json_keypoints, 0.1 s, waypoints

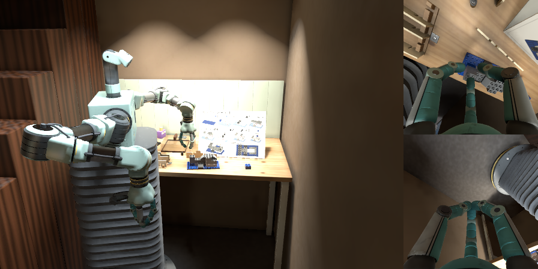R 149 -519 169, 1 0 -100, 14 99 0, 0, tips 0 -6 146, 7 5 146, -6 5 146. L 386 286 114, 0 -1 -100, 66 75 0, 28, tips 0 23 146, 19 -9 146, -18 -11 146. Base. Camera 225 -1427 810, 13 93 -34, 99 -14 -1
{"right": {"points": [148.6, -518.3, 289.2, 148.0, -528.8, 169.3, 150.7, -508.9, 169.2], "thumb": [0.0, -6.4, 146.4], "index": [7.1, 5.2, 146.2], "middle": [-6.0, 5.2, 146.4]}, "left": {"points": [385.3, 287.2, 233.6, 401.6, 303.9, 113.5, 370.2, 268.3, 113.7], "thumb": [0.0, 23.3, 145.9], "index": [18.7, -9.5, 146.0], "middle": [-18.0, -10.8, 146.2]}, "base": [0.0, 0.0, 0.000]}

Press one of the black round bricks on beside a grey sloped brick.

{"right": {"points": [148.1, -517.2, 289.6, 147.9, -528.1, 169.7, 150.6, -508.3, 169.6], "thumb": [0.0, -2.5, 144.7], "index": [3.3, 3.6, 144.1], "middle": [-1.6, 1.9, 143.8]}, "left": {"points": [353.6, 393.5, 203.2, 375.9, 407.7, 83.1, 332.0, 376.6, 83.3], "thumb": [0.0, 24.5, 146.4], "index": [22.8, -11.6, 146.8], "middle": [-22.1, -13.1, 147.0]}, "base": [-0.2, 0.0, 0.000]}
